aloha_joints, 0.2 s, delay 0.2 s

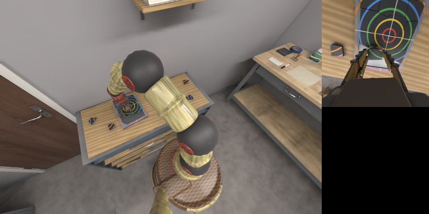R joints -22 14 36 91 0 38 5, 538 207 70, 0 -1 -100, 29 -96 1, 53. Torso joints 274. Base. Camera 39 165 870, 46 -23 -86, -44 -90 0
[-0.388, 0.252, 0.637, 1.589, -0.007, 0.661, 0.095, 0.40, 0.274, 0.000, 0.000, 0.000]

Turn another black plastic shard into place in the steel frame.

[-0.382, 0.262, 0.646, 1.586, 0.004, 0.637, 0.089, 0.36, 0.274, 0.000, 0.000, 0.000]
